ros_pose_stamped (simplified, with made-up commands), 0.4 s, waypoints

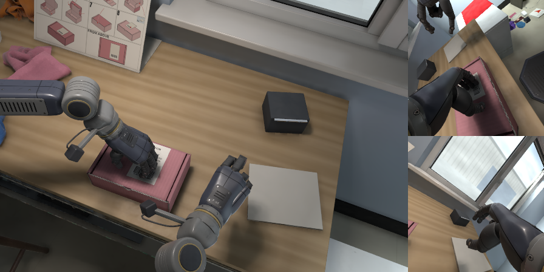R 466 -196 176, 66 -10 -75, 74 -12 67, 50, tips 15 14 124, 24 79 125, 6 79 125, -10 40 66, -21 39 59. L 431 42 89, -2 14 -99, -16 98 14, 46, tips 15 -16 124, 21 -77 126, 4 -77 126, -12 -78 121, -27 -80 109. Base. Camera 122 -223 807, 55 16 -82, 38 -92 8
right_pose: {position: {x: 0.4664, y: -0.1962, z: 0.1764}, orientation: {x: 0.711, y: 0.606, z: 0.233, w: 0.270}}
right_gripper: {position: 0.0495}
right_thumb: {thumb_x: 0.0150, thumb_y: 0.0145, thumb_z: 0.1245}
right_index: {index_x: 0.0240, index_y: 0.0789, index_z: 0.1254}
right_middle: {middle_x: 0.0060, middle_y: 0.0791, middle_z: 0.1252}
right_ring: {ring_x: -0.0098, ring_y: 0.0401, ring_z: 0.0659}
right_little: {little_x: -0.0214, little_y: 0.0390, little_z: 0.0594}
left_pose: {position: {x: 0.4315, y: 0.0423, z: 0.0894}, orientation: {x: 0.079, y: -0.994, z: -0.069, w: 0.006}}
left_gripper: {position: 0.0457}
left_thumb: {thumb_x: 0.0149, thumb_y: -0.0163, thumb_z: 0.1243}
left_index: {index_x: 0.0208, index_y: -0.0773, index_z: 0.1258}
left_middle: {middle_x: 0.0036, middle_y: -0.0768, middle_z: 0.1255}
left_ring: {ring_x: -0.0124, ring_y: -0.0780, ring_z: 0.1214}
left_little: {little_x: -0.0274, little_y: -0.0796, little_z: 0.1090}
base: {forward: 0.0000, left: 0.0000, turn_left: 0.000}

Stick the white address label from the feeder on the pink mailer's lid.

right_pose: {position: {x: 0.4662, y: -0.1961, z: 0.1761}, orientation: {x: 0.711, y: 0.607, z: 0.233, w: 0.270}}
right_gripper: {position: 0.0498}
right_thumb: {thumb_x: 0.0151, thumb_y: 0.0141, thumb_z: 0.1245}
right_middle: {middle_x: 0.0060, middle_y: 0.0792, middle_z: 0.1251}
right_ring: {ring_x: -0.0099, ring_y: 0.0400, ring_z: 0.0654}
right_little: {little_x: -0.0207, little_y: 0.0391, little_z: 0.0590}
left_pose: {position: {x: 0.4312, y: 0.0419, z: 0.0869}, orientation: {x: 0.079, y: -0.994, z: -0.069, w: 0.006}}
left_gripper: {position: 0.0463}
left_thumb: {thumb_x: 0.0154, thumb_y: -0.0160, thumb_z: 0.1241}
left_index: {index_x: 0.0209, index_y: -0.0777, index_z: 0.1250}
left_middle: {middle_x: 0.0045, middle_y: -0.0781, middle_z: 0.1252}
left_little: {little_x: -0.0275, little_y: -0.0797, little_z: 0.1090}
